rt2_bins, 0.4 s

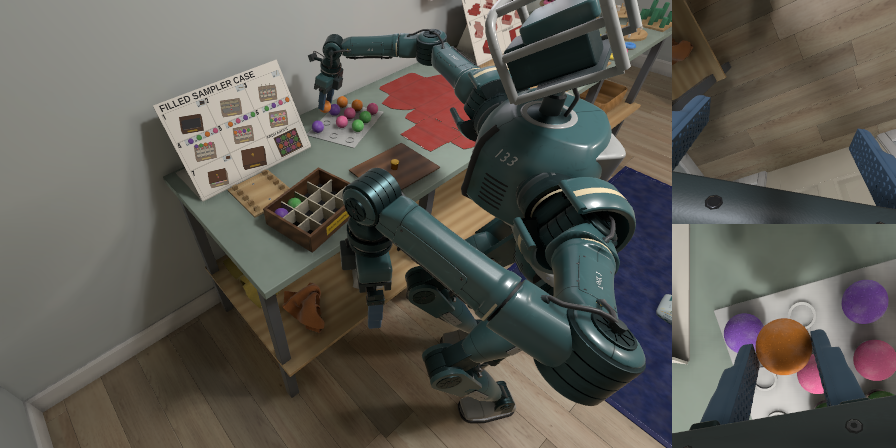R 439 -658 100, 17 -12 -98, -57 -82 0, 42. L 408 274 268, 0 0 -100, 0 100 0, 110. Base. Camera 473 682 842, -2 -70 -71, -100 7 -4

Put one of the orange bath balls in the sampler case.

0 143 202 134 134 135 120 168 128 128 128 128 128 128 0 128 128 128
